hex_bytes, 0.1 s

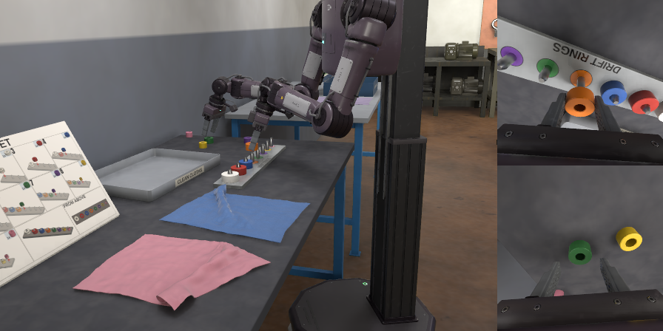R -182 429 2032, -31 94 15, -45 0 -89, 60. L 1 404 1660, -34 94 2, -5 0 -100, 43. Base. Camera 1280, -1 28 96, 100 3 0

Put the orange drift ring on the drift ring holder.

80680180E8008008007EE8147FE823800800800B3A800800800
